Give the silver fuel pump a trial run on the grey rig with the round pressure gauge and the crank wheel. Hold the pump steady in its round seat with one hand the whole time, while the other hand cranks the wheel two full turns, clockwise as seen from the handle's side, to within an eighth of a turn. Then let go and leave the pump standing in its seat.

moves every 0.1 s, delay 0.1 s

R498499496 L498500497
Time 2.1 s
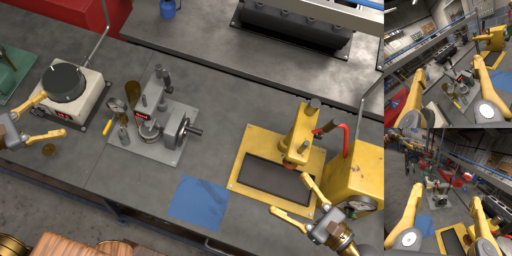C565 R562700305432508573573494568100e582724192 L419697354584508553551517416100e320736286

R496499496 L499499496
R497505496e505488511 L499505497e498488508
R498514496e505496511 L499514497e498496508
R498522496e505504510 L500523497e498505508
R498528496e505508510 L499528497e498511506
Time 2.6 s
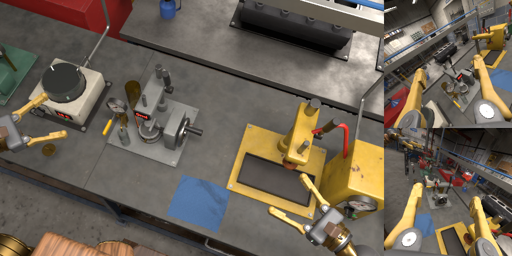C565 R562703305432508573573495568100e581726192 L419701354585508553551517416100e320739286

R498527497e505508510 L499527497e498510506
R498524496e505506511 L499523497e498507507
R498520496e505503511 L499520497e498504508
R498519496e505502510 L499518497e497503508
R497520496e506503511 L499520497e497504508
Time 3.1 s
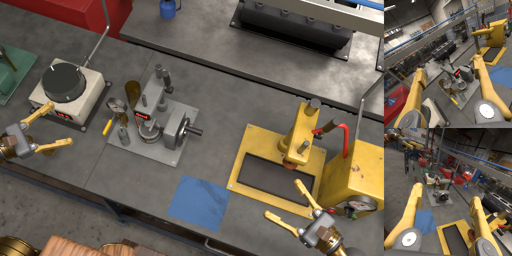C565 R562715305432508573573495568100e581737192 L419712354585507553551517416100e320750285

R497520497e506505511 L499520497e497505509
R498523497e506507511 L499523497e498507508
R498522497e505506511 L499522497e498507508
R498521496e505506510 L499521497e498506508
R498518496e505505511 L499518497e498504509
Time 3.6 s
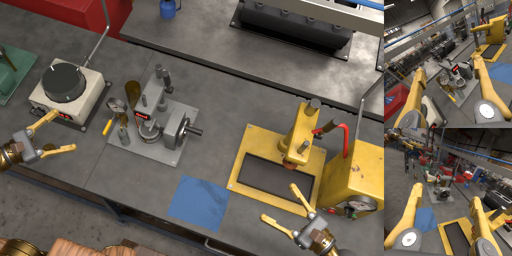C565 R562725305432508573573495568100e581747192 L419722354585507553551517416100e320760285

R498513496e506501512 L499513497e497499510
L499506497
hold
hold
hold
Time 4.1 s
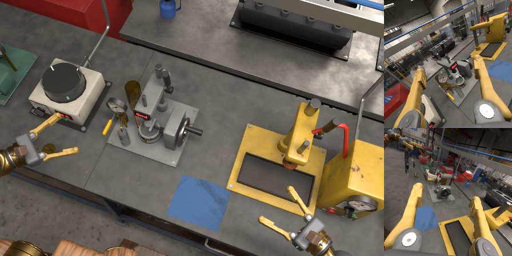C565 R561730304432508573573495569100e582753192 L419727354585507553551517416100e320766286

hold
R492506506499500499460 L506509502497498502460e496470508
R485514515497501498460 L514519507494496504460e495454512
R476523526495501497460 L523530512490494507460e496439520
R472529533493502496460 L529538515488492509460
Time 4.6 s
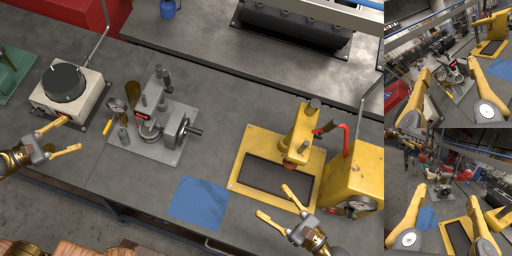C565 R559733309432510573573495568077e582751193 L422731356582513555553515417069e319762286

R469532538492503495460 L533543516487491510463
R468535541492504495460 L535547518487489510500
R467536543492504494468 L535549519487488510500
R466537544492505494500 L535549518488486509500
R466537545491505494500 L536549518490485508500
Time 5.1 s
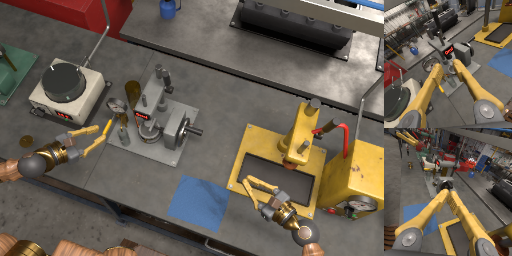C565 R545748328437524574575497566000e585736205 L437751364570536562564508423022e324735300

R465538545491504494500 L537548516491484506500
R465537545492504494500 L537549516492484504500
R465537546492504495500 L537549515493483503500
R465536545492504495500 L536550514495481502500
R465535545492504495500 L535550513496480501500
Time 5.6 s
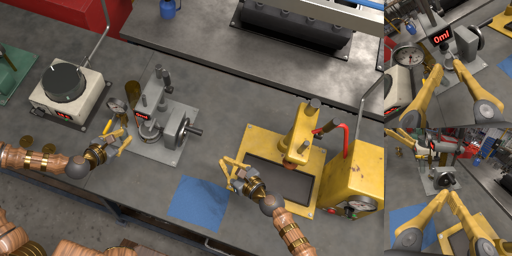C565 R531765349443538573579499562000e582721232 L454773372550550571580504440022e350720324

R468533542493504495500 L532547514496481500500
R470530538493504495500 L526542516497483499500
R475524531495503496500 L518533518497485498500
R480518524496502497500 L511523518498488498500
R487510514498502498500 L505513513
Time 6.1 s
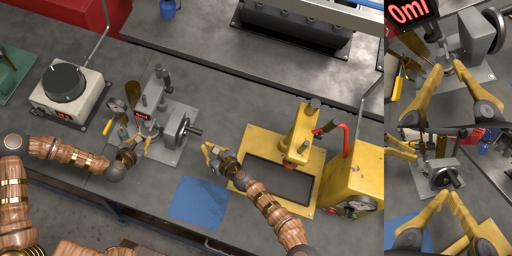C565 R518779366450550571581500558000e571717259 L466792380531554578593501462022e379727338

L502505505
L500500500500499500500
R499498498
hold
hold
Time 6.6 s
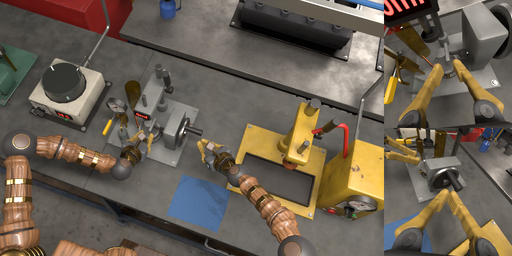C565 R516781369451551571582500557000e568717264 L467795382528555579594500467022e383730340

hold
R500498497 L499499497
R500498497 L499499497
R500498497
hold
L499499498
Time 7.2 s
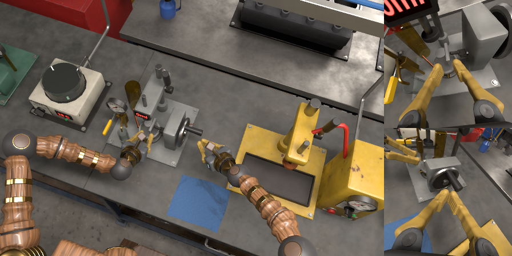C565 R516780369451551571582500557000e568717264 L467794382528555579594500467022e383729339

R499499498
hold
R498500500 L501502500
R497502503 L503508506500501500500
R495504506 L505512511
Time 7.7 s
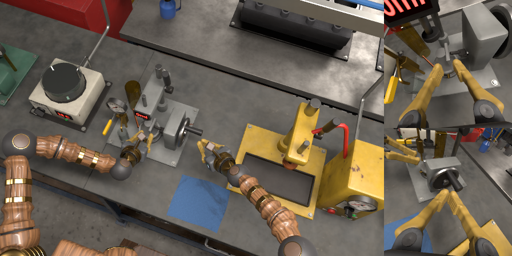C565 R516780369451551571582500557000e568716264 L467794382528554579594500467022e383729339

R494505509500499500500 L505513513
R494505509 L504510511
R494505508 L503507508
R496504506 L501504504
R496503504 L500502501
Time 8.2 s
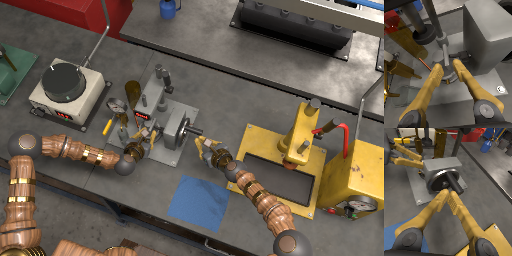C565 R514783373451551570582500558000e566719268 L469799388529555579594500466022e385733340

R497501502
hold
R499499499
L499499498500500500478
hold
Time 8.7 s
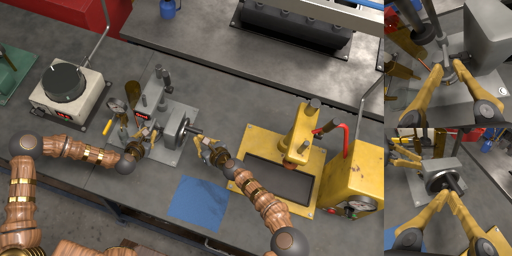C565 R513784375451551570582500558000e565720270 L469800389529555579594500466022e386733340

hold
hold
hold
hold
R502495504 L500500498
